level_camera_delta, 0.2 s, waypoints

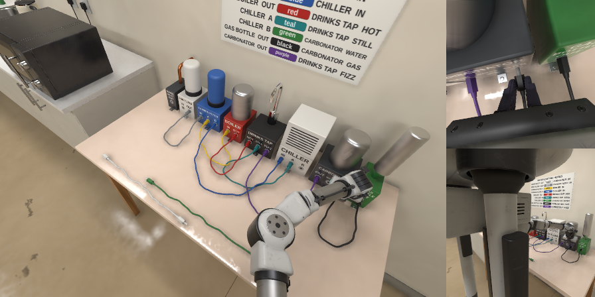R 493 770 430, 26 90 34, 81 -1 -58, 18. Base. Camera 829, 3 76 65, 100 -3 0

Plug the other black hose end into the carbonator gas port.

R503499505500500500482 B500500500
